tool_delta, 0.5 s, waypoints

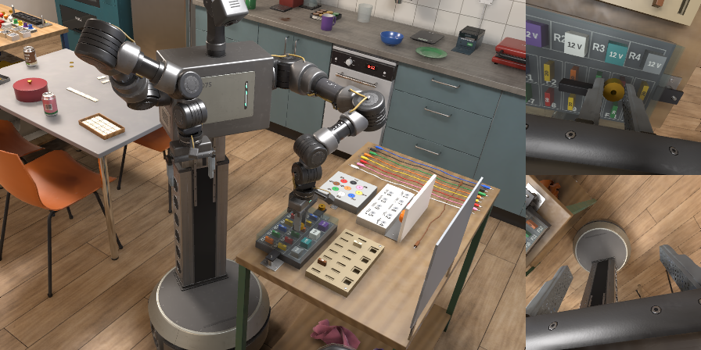R -160 875 1294, 0 100 0, -91 0 -42, 110. L 184 1087 1362, 0 100 0, -57 0 -82, 24. Base. Camera 1169, 3 55 83, 100 -6 0

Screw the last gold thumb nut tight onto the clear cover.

R500500500 L476611516500500500476 B500500500
